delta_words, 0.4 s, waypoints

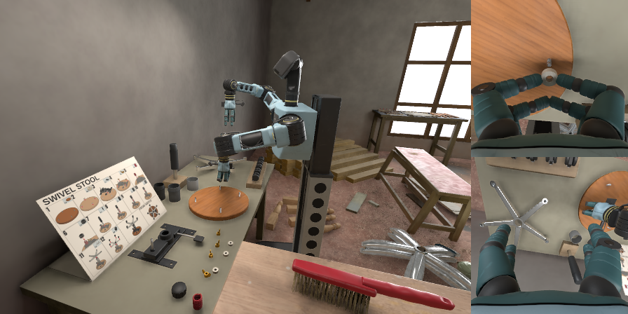R -30 281 1440, 0 100 0, -8 0 -100, 112, tips 19 -66 131, 19 66 131, -19 66 131, -19 -66 131. L -55 596 1223, 0 100 0, 16 0 99, 15, tips 19 15 109, 19 -16 109, -19 -6 108, -19 6 108. Base. Camera 670, 1 34 94, 100 -2 0

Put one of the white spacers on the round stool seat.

L right 1 down 3 near 1 tipaway 0 close 15t500498499i500505498m500503498r500497498 B500500500
